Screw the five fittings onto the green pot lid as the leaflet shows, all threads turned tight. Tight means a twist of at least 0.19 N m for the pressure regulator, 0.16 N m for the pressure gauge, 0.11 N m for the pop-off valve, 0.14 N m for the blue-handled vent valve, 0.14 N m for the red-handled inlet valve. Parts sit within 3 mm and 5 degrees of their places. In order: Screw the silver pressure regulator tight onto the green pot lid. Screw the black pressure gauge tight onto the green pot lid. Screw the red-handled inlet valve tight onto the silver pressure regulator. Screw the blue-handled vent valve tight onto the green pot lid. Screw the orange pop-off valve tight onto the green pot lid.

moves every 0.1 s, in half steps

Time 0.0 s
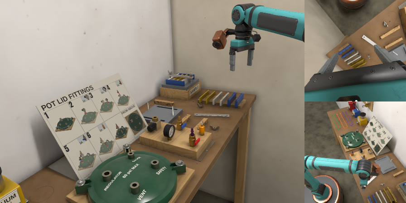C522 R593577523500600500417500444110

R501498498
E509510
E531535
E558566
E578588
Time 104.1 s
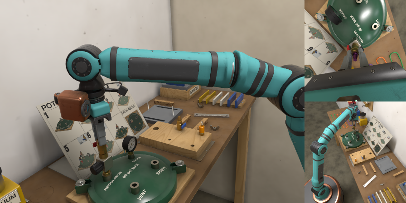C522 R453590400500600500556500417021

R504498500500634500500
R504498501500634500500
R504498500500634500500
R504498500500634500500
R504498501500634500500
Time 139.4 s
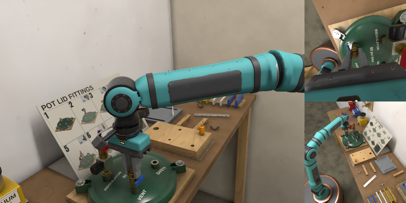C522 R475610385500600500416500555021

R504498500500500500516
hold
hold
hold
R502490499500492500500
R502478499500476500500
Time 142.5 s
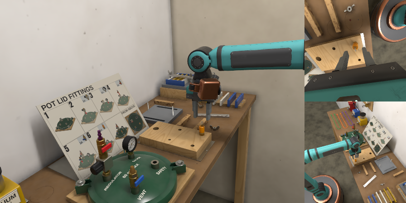C522 R537609464500600500584500446042

R502498499500498500500
hold
hold
R502520499
R502542499
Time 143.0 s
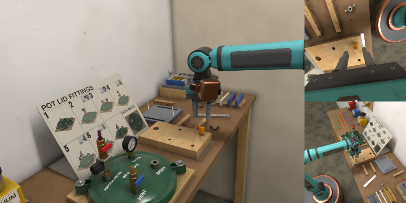C522 R537609464500600500585500447042

R502562499
R502564499
R503552498
R503534498
R502516499
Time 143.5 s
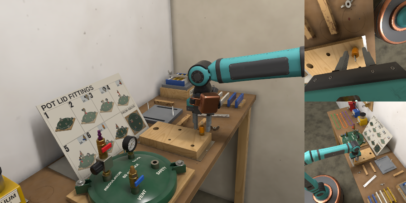C522 R537622464500600500584500446042

hold
R502500499
R502498499500500500460
R502498499500500500460
R502498499500500500464
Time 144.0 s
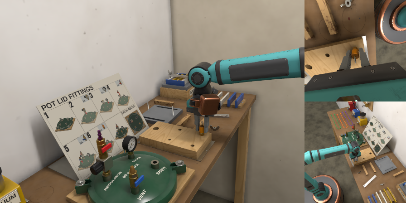C522 R537623464500600500584500446019

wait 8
R501500497
hold
hold
R502490499
R501478497
R496456493
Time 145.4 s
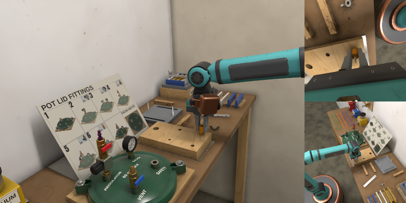C522 R537622464500600500584500446019

R486440483
R465442456
R444454434
R429470417
R424476412
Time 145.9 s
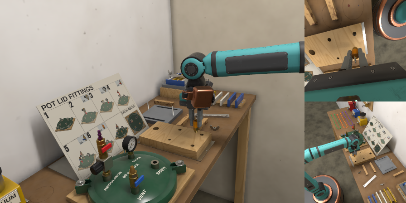C522 R528612454500600501584500446019

R423480410
R424478409
R424480409
R422480410
R422480410
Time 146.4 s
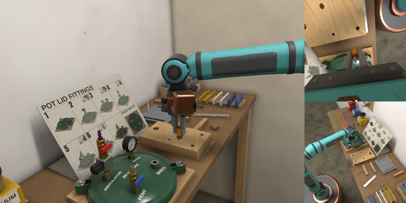C522 R511608434500600501584500446019

R422478410
R425478411
R427482412
R436498425
R449514441
